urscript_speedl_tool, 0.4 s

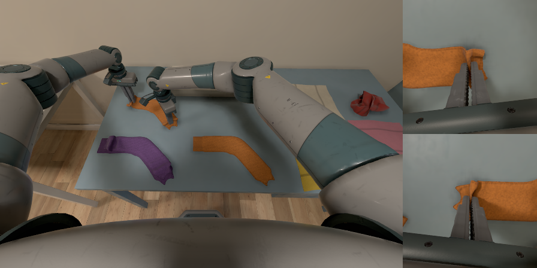R -155 661 486, 0 100 0, -50 0 87, 3. L -377 661 628, 0 100 0, -100 0 7, 6. Base. Head 0 58. Camera 1508, 0 85 53, 100 0 0

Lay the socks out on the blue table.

speedl(in_tool([-0.008, -0.020, -0.156, 0.00, 0.00, 0.00]), a=5) # right
rq_move(250) # right
speedl(in_tool([0.013, -0.017, -0.155, 0.00, 0.01, 0.00]), a=5) # left
rq_move(253) # left
set_base([0.000, 0.000, 0.000])
set_head([0.00, 0.00])
